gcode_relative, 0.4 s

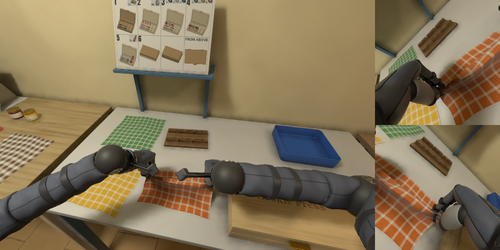R 453 -63 66, 0 2 -100, 100 -1 0, 0, tips 14 38 124, 23 48 125, 5 51 126, -12 47 122, -28 49 109. L 486 149 67, 0 -2 -100, -96 28 0, 0, tips 17 -38 124, 23 -51 126, 4 -47 124, -13 -47 122, -27 -48 109. Base. Head 1 38. Camera 136 3 573, 79 2 -62, 3 -100 0

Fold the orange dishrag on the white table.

T1 G91 G1 X11.8 Y-1.4 Z38.7
T2 G91 G1 X12.8 Y-2.2 Z38.3
